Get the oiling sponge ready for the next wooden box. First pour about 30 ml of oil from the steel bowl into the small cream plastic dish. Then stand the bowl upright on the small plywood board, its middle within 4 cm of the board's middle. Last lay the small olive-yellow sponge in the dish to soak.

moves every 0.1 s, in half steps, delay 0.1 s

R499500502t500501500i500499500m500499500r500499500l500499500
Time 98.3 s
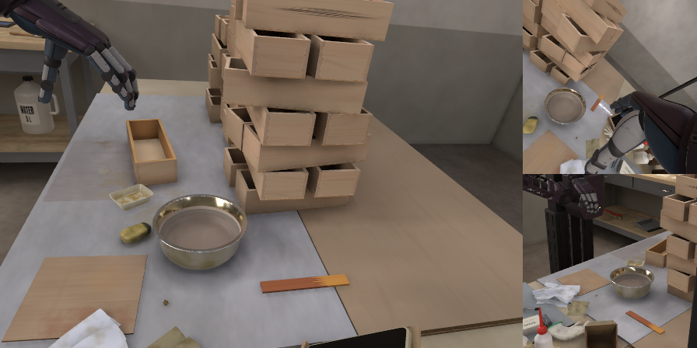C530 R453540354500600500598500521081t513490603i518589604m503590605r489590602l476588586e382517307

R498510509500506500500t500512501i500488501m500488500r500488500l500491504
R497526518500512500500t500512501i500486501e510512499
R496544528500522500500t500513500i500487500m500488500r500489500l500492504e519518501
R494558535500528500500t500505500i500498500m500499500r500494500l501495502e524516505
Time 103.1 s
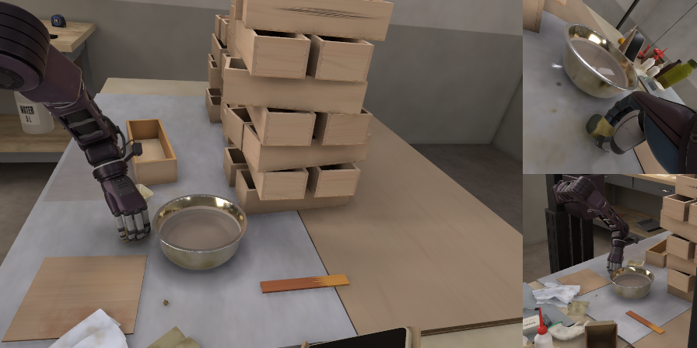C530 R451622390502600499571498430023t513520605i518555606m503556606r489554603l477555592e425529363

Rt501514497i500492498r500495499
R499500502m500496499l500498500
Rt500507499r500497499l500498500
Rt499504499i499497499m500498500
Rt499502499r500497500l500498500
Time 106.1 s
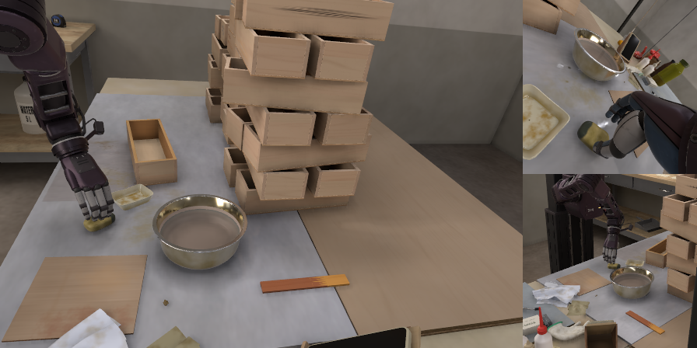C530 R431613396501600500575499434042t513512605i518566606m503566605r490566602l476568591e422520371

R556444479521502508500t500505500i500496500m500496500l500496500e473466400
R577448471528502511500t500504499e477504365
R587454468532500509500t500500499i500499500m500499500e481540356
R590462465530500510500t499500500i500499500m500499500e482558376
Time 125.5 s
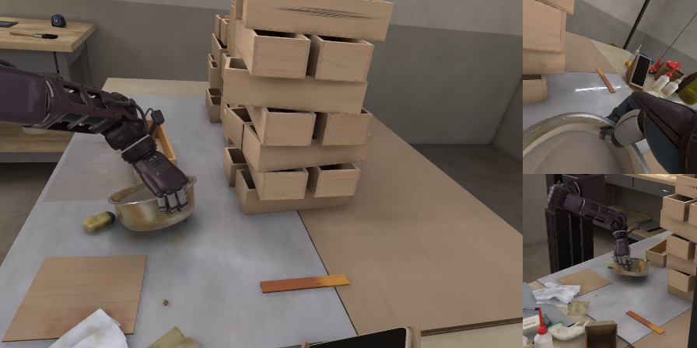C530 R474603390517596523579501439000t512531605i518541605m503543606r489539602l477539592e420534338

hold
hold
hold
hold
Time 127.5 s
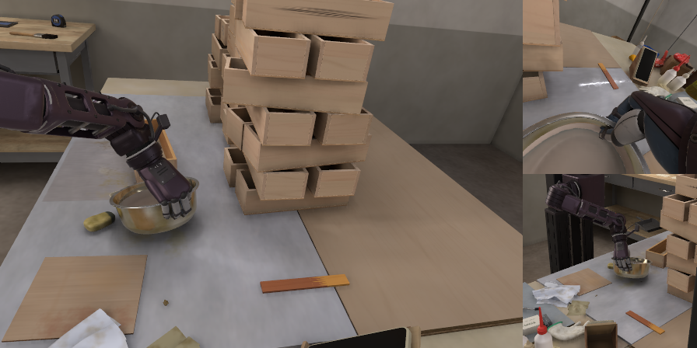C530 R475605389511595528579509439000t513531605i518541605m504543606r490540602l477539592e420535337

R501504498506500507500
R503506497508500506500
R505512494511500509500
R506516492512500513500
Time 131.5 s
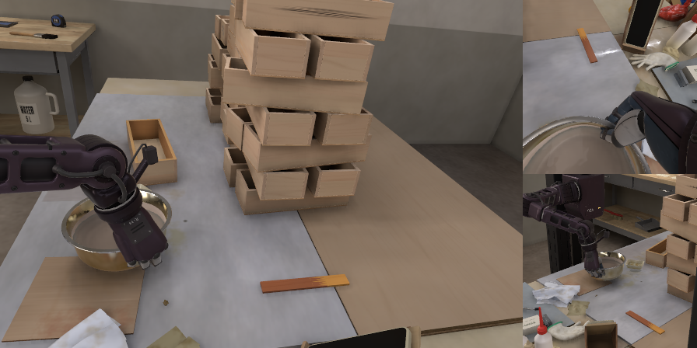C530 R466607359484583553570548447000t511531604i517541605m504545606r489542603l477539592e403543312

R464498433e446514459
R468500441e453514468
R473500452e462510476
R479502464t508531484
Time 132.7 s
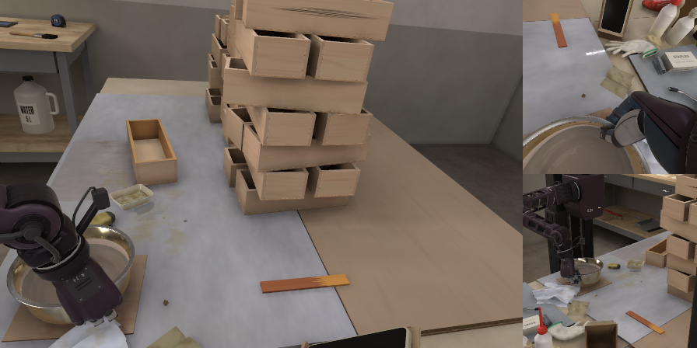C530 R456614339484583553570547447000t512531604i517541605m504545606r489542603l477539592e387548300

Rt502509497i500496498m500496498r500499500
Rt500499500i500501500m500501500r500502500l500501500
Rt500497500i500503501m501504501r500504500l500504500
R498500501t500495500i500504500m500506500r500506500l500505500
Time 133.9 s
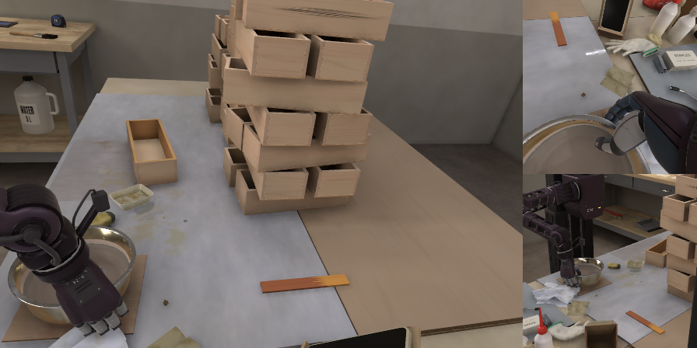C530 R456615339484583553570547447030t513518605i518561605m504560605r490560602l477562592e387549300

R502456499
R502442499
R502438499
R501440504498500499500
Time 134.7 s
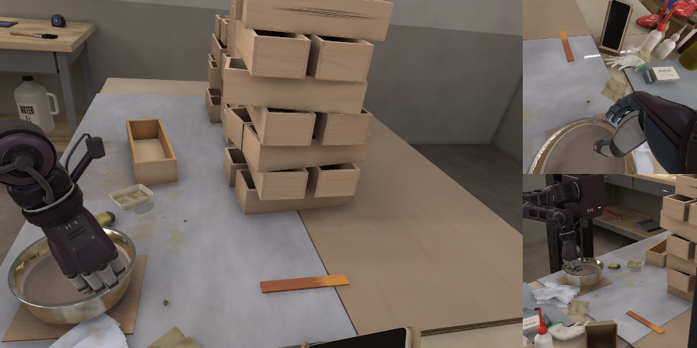C530 R454596344486587547571542444043t513512605i518568606m503568605r489568602l477570592e386546300

R458498598472500491500
R454502601471500492500e567458551
R453502603471500492500e581434576
R455502603471500492500e585406604
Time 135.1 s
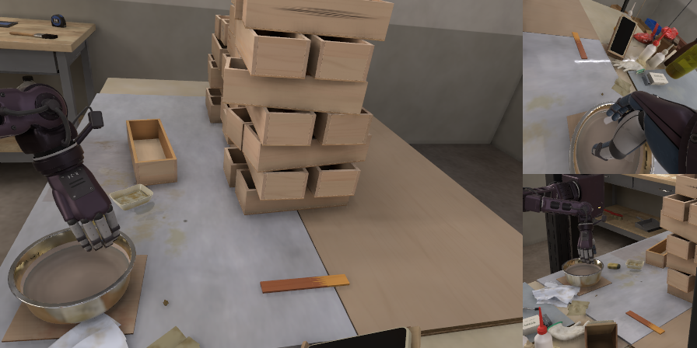C530 R446597364491596528573525437049t513509605i518570606m504570605r489570602l477572592e396539307

R456504598472500491500e581398635
R458508591473500493500e570412654
R460512585475500493500e554434661
R468514568482500495500e532454639
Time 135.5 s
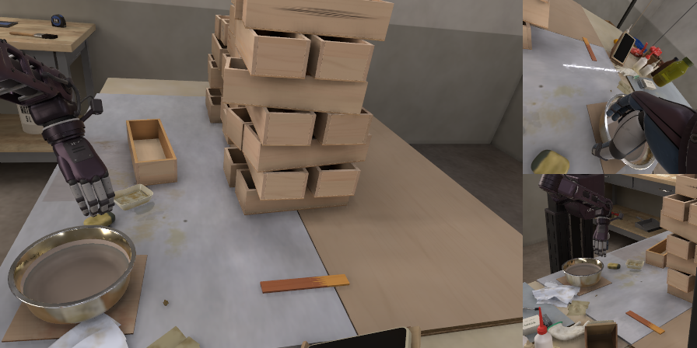C530 R437598383497600508574507434049t513509605i518570606m504570605r489570602l477572592e413519334

R477510549487498498500e515470602
R486504525e504484557
R494502508498500499500e501496518
hold
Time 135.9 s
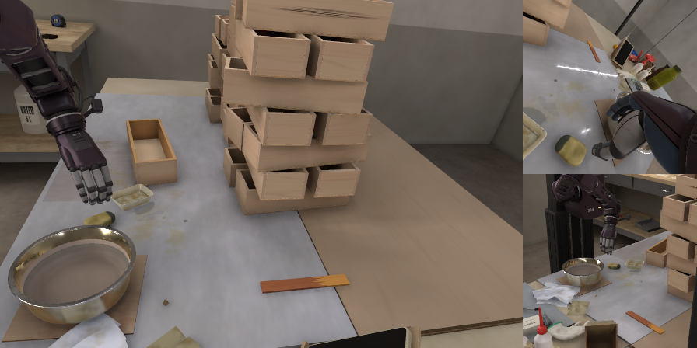C530 R433600391500600499575500434049t513509605i518570606m504570605r489570602l477572592e417512357

hold
hold
hold
R495514512503496503500e501496516
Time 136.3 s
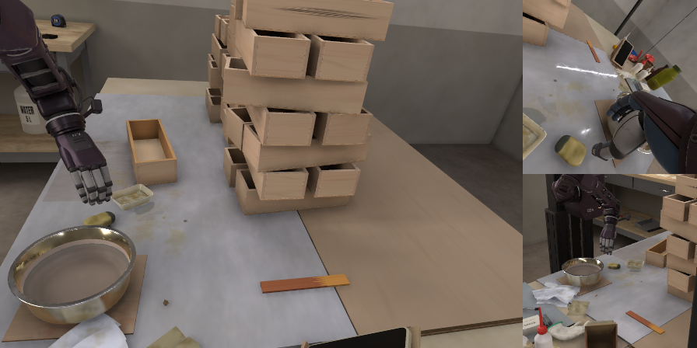C530 R433600391500600499575499434049t513509605i518570606m504570605r489570602l477572592e418512357

R492532521504490505500e506502534
R487542527504488505500e514516533
R485548525506488505500e518530526
R489546520505490503500
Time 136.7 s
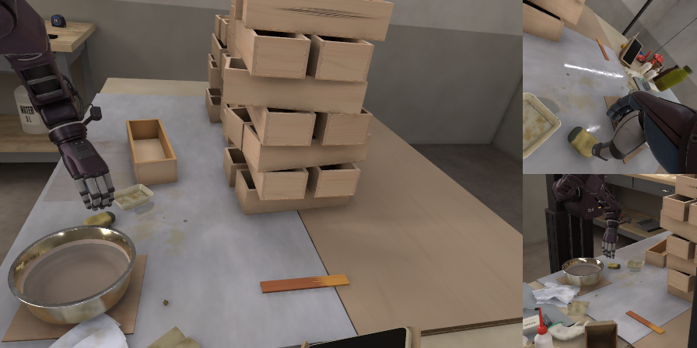C530 R431607395497600502579503439049t513509605i518570606m504570605r489570602l477572592e419514362

R493542512502494501500
R494540508
R497538503
R499536502e515538502
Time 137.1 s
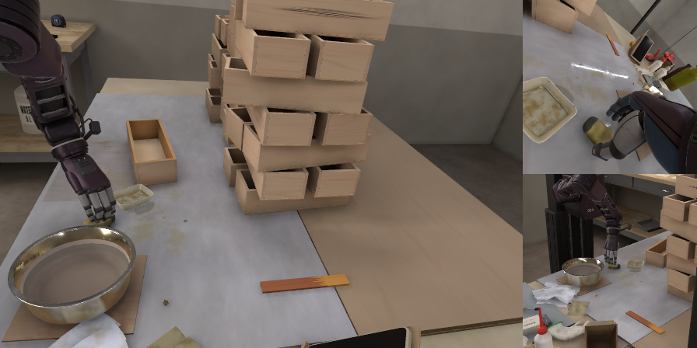C530 R430617398496600503581505442049t513509605i518570606m504570605r489570602l477572592e423521366

R499532502e514536498
R498520501
hold
hold
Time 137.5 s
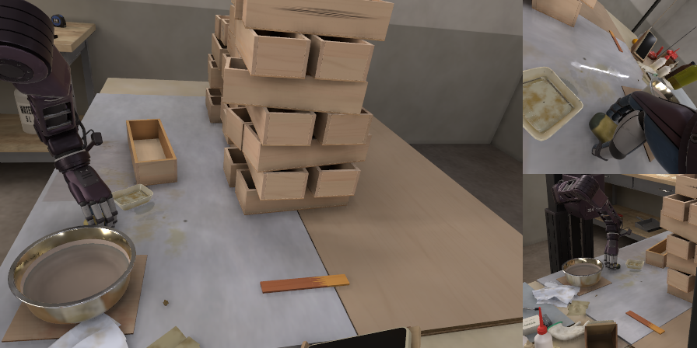C530 R430622397496600503581505442049t513509605i518570606m504570605r489570602l477572592e425528367

Rt500507500i500496500m500494500r500494500l500494500
Rt500513500i500490500m500488500r500488500l500488500
Rt500512500i500489500m500488500r500488500l500489500
Ri500491500r500494500
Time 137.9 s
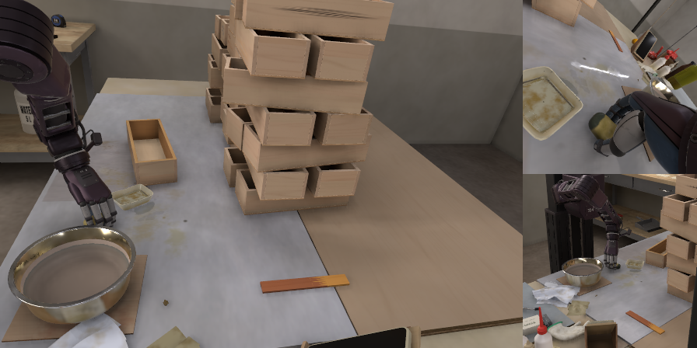C530 R430622397496600503581505442034t513517605i518564606m504562605r489562602l477563592e425528367

Rt500505499i500496499m500498499r500495500l500495500
Rt500511497i500493498m500497499r500494500l500494500
Rt501514496i500492498m500496499
hold
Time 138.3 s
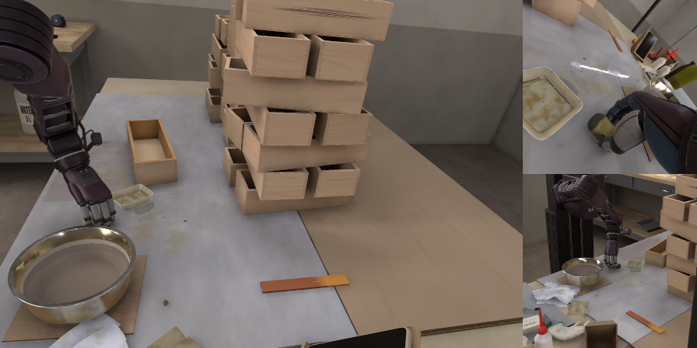C530 R430622397496600503581505442021t513523604i518557605m503558605r489555603l477556592e425528367

hold
Rm500497499r500498500l500499500
hold
R501496502i500496499l500499500
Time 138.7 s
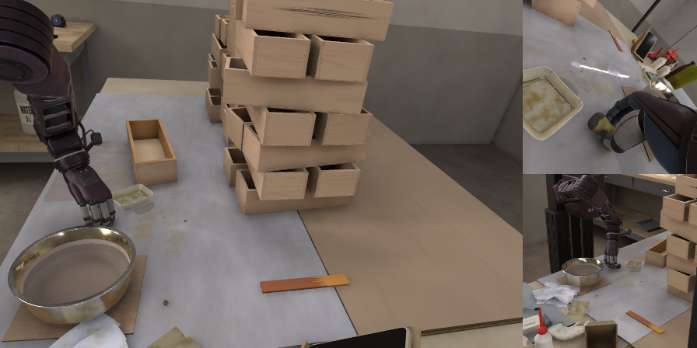C530 R430622397496600503581505442014t514528603i518554605m503555605r489553603l477554592e425528367

R509482502t500507499r500498499l500499500
R521468500500498500500m500498500
R537468512500496500500l500499500
R552476529501492502500t500507498i499495499m500497500r500498500l500498500
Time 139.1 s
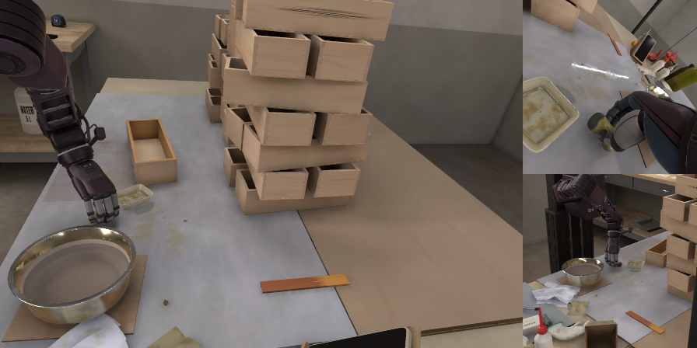C530 R433618397496600503582506443013t514529603i518554605m503555605r489552602l477553592e424525365

R563488544501488502500t500506498e499494517
R565500552500486500500t500504499i500497500r500498500e504508528
R561504553500486500500t499502500r500498500l500499500e507516529
R558506550502488499500t499501500i500498500m500499500e509526522
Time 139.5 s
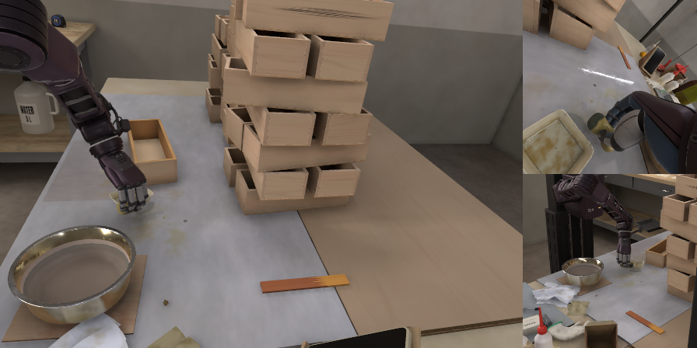C530 R447616407494600503586507450013t514528604i517554605m503553605r489550602l477551592e424524368

R540510536502490499500t499501500r500498500l500499500e510532507
R519516524r500497499l500499500e509532504
R503522512
R496524507t500503500i500498500
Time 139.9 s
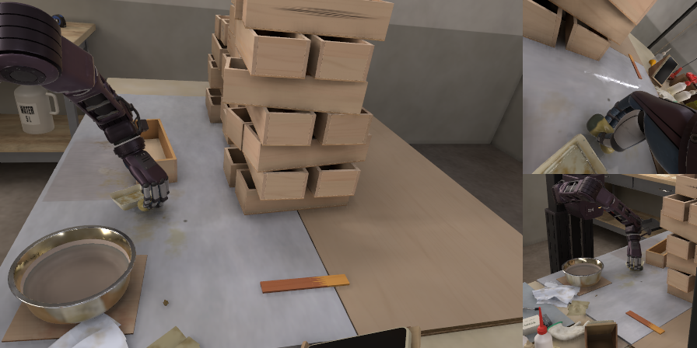C530 R454619413493600503589508455016t513525605i517554605m503554605r489549602l477550592e426530371

R494518502
R491510498t500503499l500499500
R490504495m500498500r501498500
R490502493t499504499l500499500
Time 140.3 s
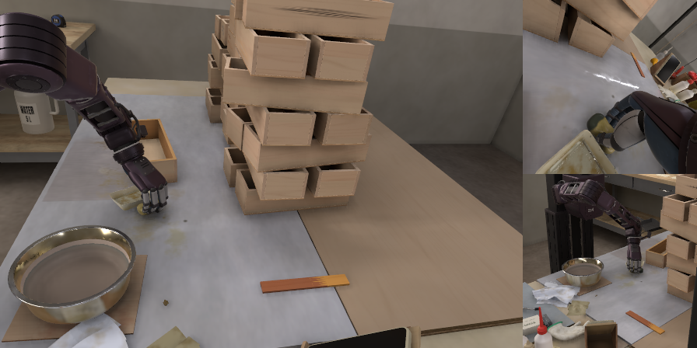C530 R453622413494600504589507455017t514524605i517554606m503553605r489548602l477549592e427533372

R489500491
R489498491
R490498493
R490500493
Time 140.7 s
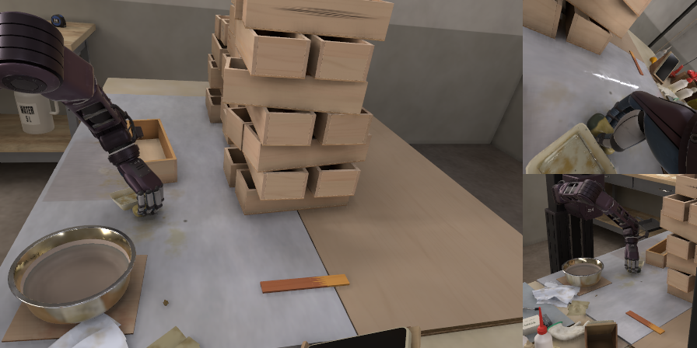C530 R451622411494600504589507455017t514524605i517554606m503553606r490547602l476548592e427533370

R490500493
R490500493
R490500493t499504499
R491500492
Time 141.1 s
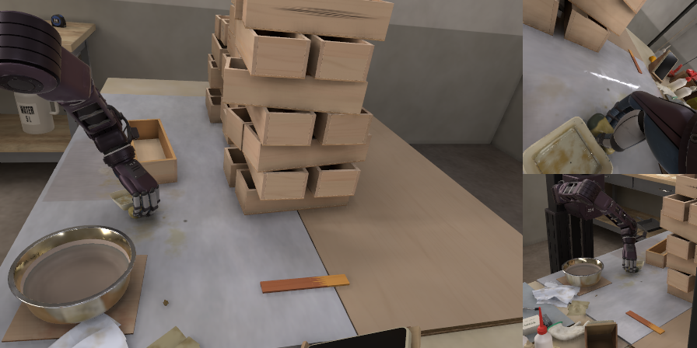C530 R449622409494600504589507455017t514524605i517554606m503553606r490547602l476548592e426532368

R493500496
R496500499
hold
hold
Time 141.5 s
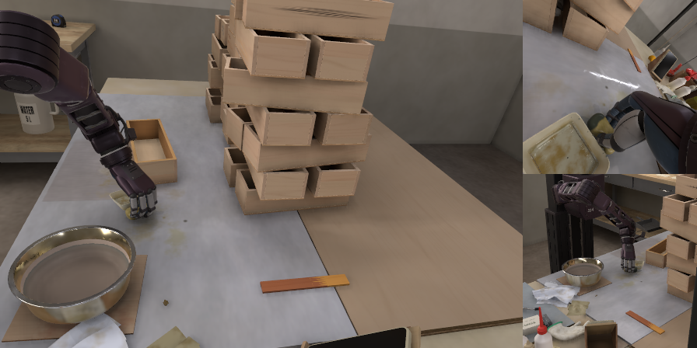C530 R449622408494600504589507455017t514523605i517554606m503553606r490547602l476548592e426532367

R500482500
R500464500
R497456505500502500500
R491460511498504499500e491468511
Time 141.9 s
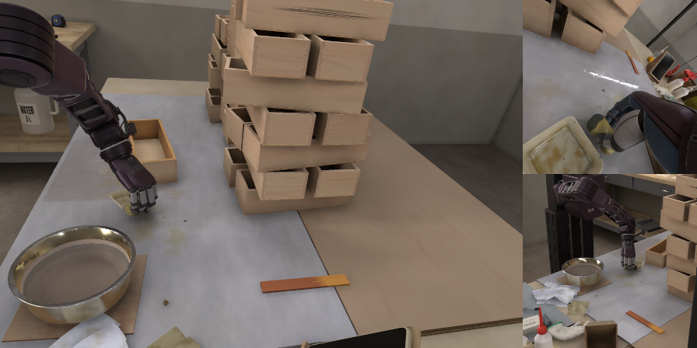C530 R449618408494600504589507455017t513523605i517554606m503553606r490547602l476548592e426530366

R479474527497512497500
R467488543496520495500
R464498548496522495500
R467502543497518497500e492498567
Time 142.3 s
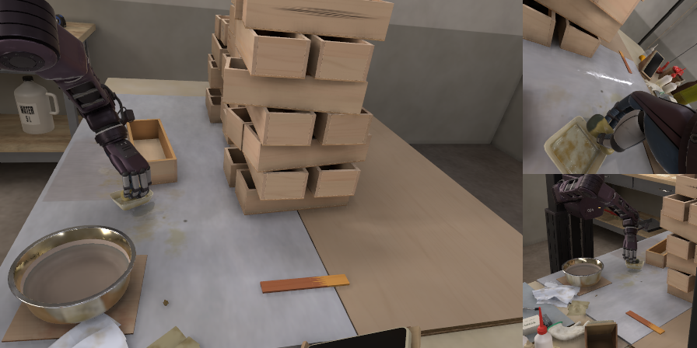C530 R444613415497600502584504445017t513523605i517554606m503553606r490547602l476548592e425526372

R472508533498512499500e490494559
R481512522498506499500e491498542
R491508511e496502522
R497502503e498500507
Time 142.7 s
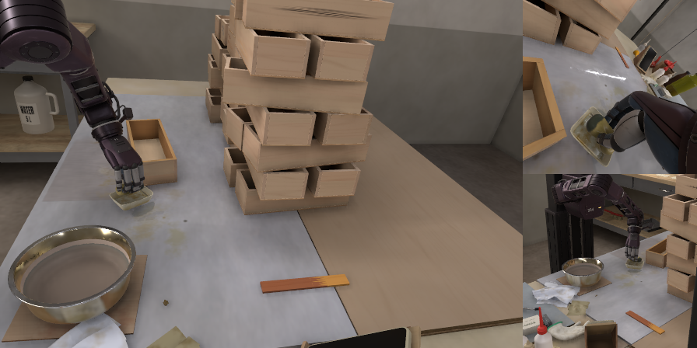C530 R439615421498600501579502439017t513523605i517554606m503553606r490547602l476548592e423526384

hold
hold
R498506501499508498500
R498512501499514498500
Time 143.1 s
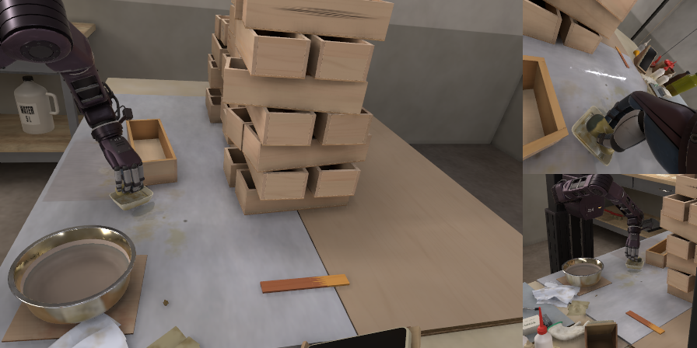C530 R439615421498600501579502439017t513523605i517554606m503553606r490547602l476548592e423526385

R498516501499516498500
R500514500499514496500
R500508500499510498500t499500500i500501500m500502500r500504500l500504500
Rt499494500i500508500m500509500r500511500l500513501
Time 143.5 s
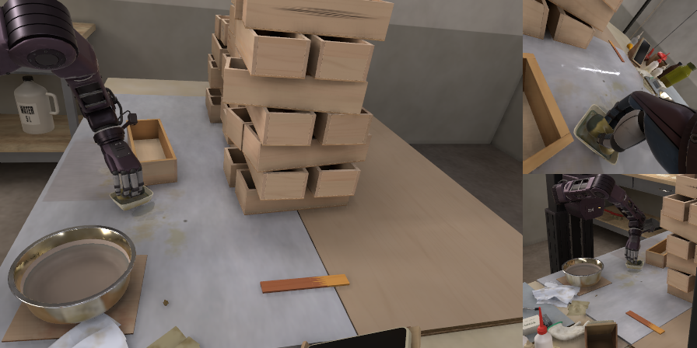C530 R440618420500600500572500430017t513523605i517554606m503553606r490548602l476548592e423529388

R498500501500500500500t500490500i500511500m500512500r500514500l500517500
Rt500492499i500510499m500510499r500511499l500512500
Rt500494499r500509499l501508499
Rt500498500i500502500m500502500
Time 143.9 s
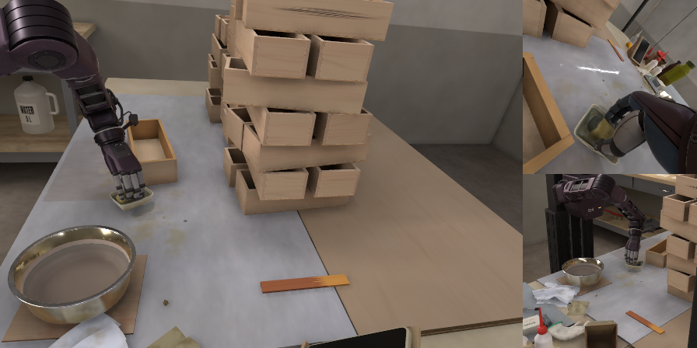C530 R440619420500600500571500430038t513514605i517565605m503565605r490562602l476565592e423529388

Rt500499500r500503500
Rt500499500
Rt500498500
hold
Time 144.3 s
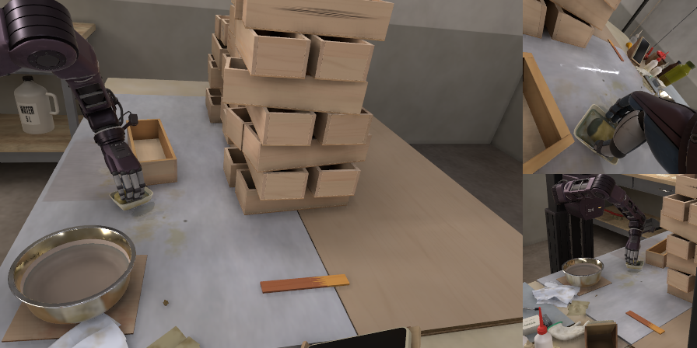C530 R440619420500600500571500430039t513514604i517565606m503566605r490566602l477568592e423529388

hold
hold
hold
Rt500498500i500502499
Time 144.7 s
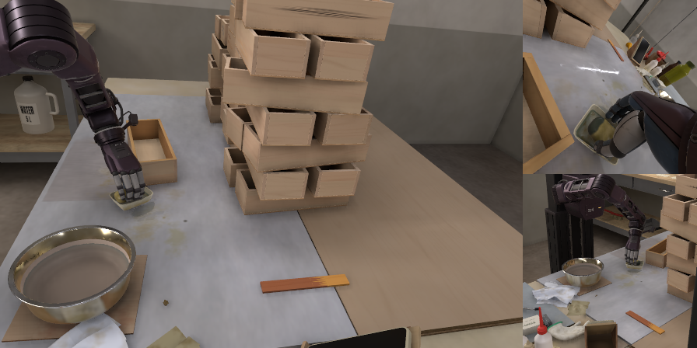C530 R440619420500600500571500430040t513513604i517565606m503566605r490566602l477568592e423529388

hold
hold
Rt500498500i501501500
hold
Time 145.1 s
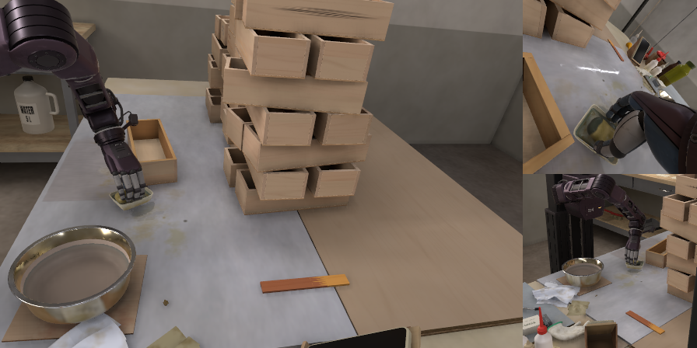C530 R440619420500600500571500430040t513513604i517566605m503566605r490566602l477568592e423529388

hold
Ri500501501
hold
hold
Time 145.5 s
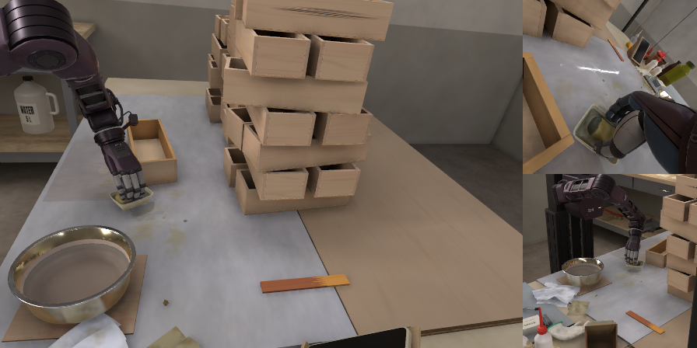C530 R440619420500600500571500430040t513513604i518565605m503566605r490566602l477568592e423529388

hold
hold
hold
Ri499502500
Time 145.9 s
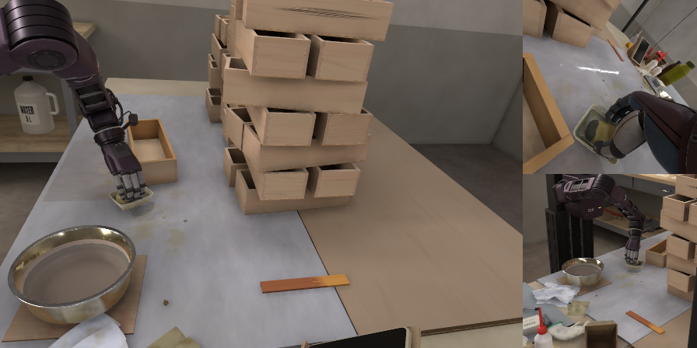C530 R440619420500600500571500430040t513513604i518565605m503566605r490566602l477568592e423529388

hold
hold
hold
hold
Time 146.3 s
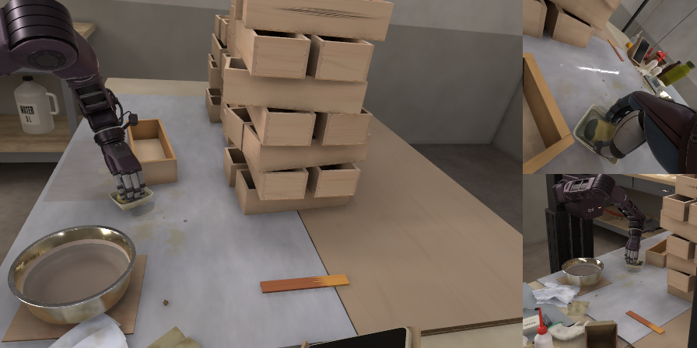C530 R440619420500600500571500430040t513513604i517565605m503566605r490566602l477568592e423529388

hold
hold
Ri500503500
hold
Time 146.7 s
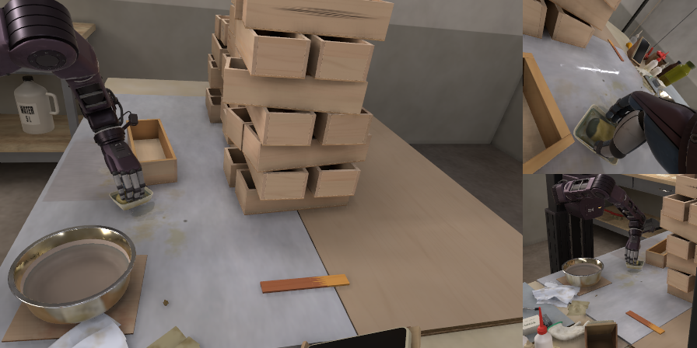C530 R440619420500600500571500430040t513513604i517565605m503566605r490566602l477568592e423529388

hold
hold
Rt499498500i501503500
hold
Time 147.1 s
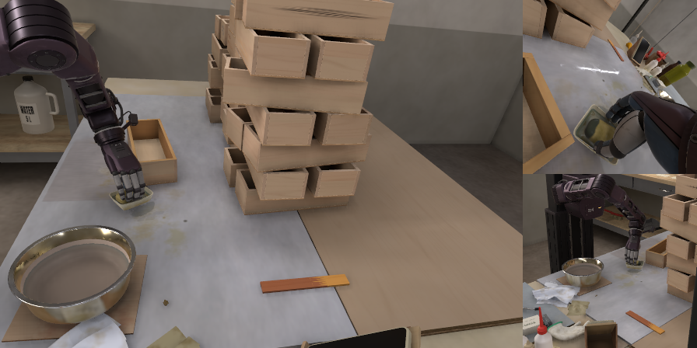C530 R440619420500600500571500430040t513513604i517566605m503566605r490566602l477568592e423529388

hold
hold
hold
hold
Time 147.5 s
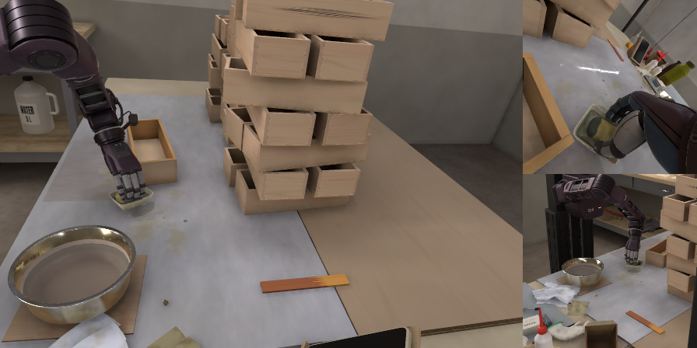C530 R440619420500600500571500430040t513513604i518566605m503566605r490566602l477568592e423529388

hold
Rt500497501
hold
Ri500503501
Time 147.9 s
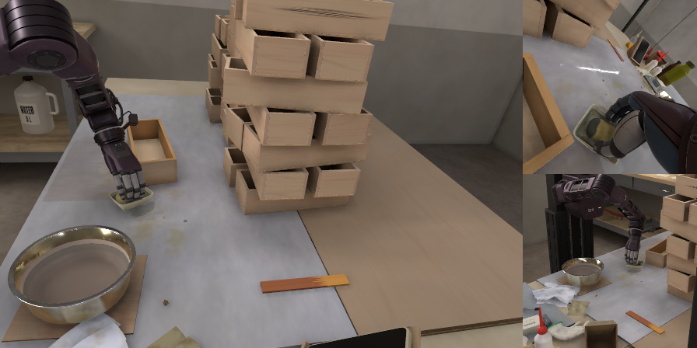C530 R440619420500600500571500430040t513513605i518566605m503566605r490566602l477568592e423529388

hold
Rt499498500
Rt499498499i499501500
Ri499500500
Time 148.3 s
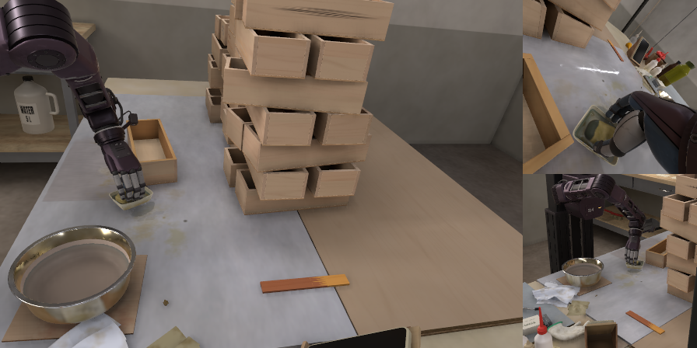C530 R440618420500600500571500430042t512512605i518567606m503566605r490566602l477568592e423529388

Rt500498499
Rt500501500
Rt501502500
Rt501505500i500497499m500499500
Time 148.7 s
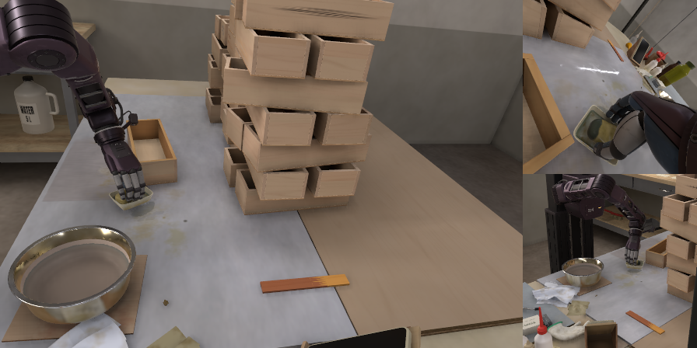C530 R440618420500600500571500430043t512511604i517567606m503566605r490566602l477568592e423529388

Rt501509499i500494499m500498499
Rt500500501i500499500m500501500
Rt500497500m500501500
hold
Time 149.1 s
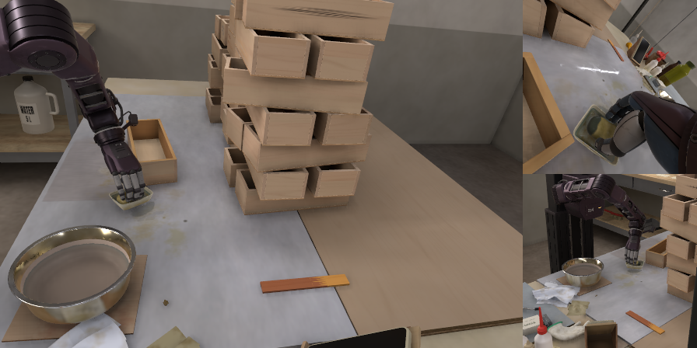C530 R440619420500600500571500430037t513516605i517564605m503565605r490566602l477568592e423529388

Rt500498500
hold
hold
hold
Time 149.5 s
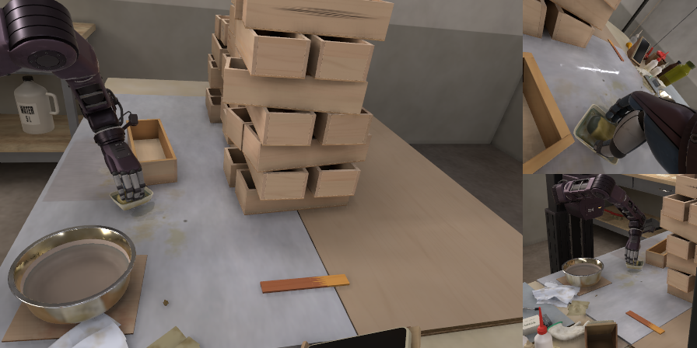C530 R440619420500600500571500430039t513514604i517565606m503566605r490566602l477568592e423529388

Ri501501500
hold
Rt500498500
Ri500502499
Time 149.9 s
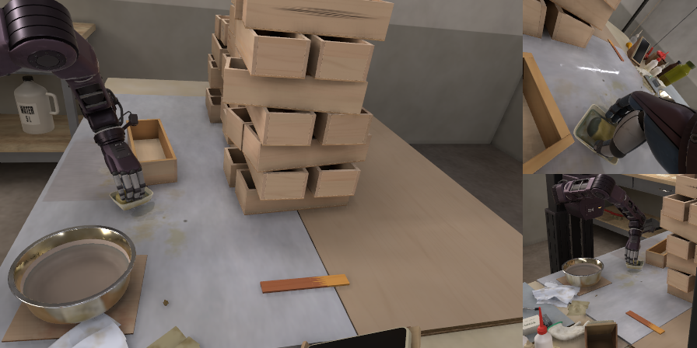C530 R440619420500600500571500430040t513513605i518565606m503566605r490566602l477568592e423529388

hold
hold
R499498502i500501500
R499494502
